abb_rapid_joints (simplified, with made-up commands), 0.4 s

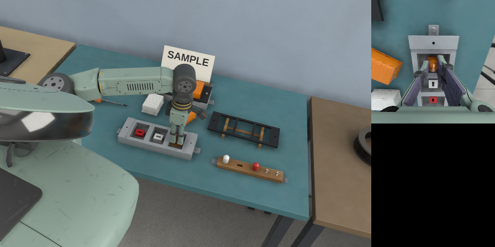R joints -50 101 78 111 76 97 16, 673 -52 49, 0 0 -100, -98 -20 0, 17. Torso joints 610. Base. Camera -64 -344 894, 67 25 -70, 43 -90 10
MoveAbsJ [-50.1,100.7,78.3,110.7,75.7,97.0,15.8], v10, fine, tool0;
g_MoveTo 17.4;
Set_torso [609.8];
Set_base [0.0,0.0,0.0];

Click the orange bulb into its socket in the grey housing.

MoveAbsJ [-50.1,99.7,79.9,111.1,77.1,95.9,15.8], v20, fine, tool0;
g_MoveTo 0.0;
Set_base [-0.1,-0.2,0.0];
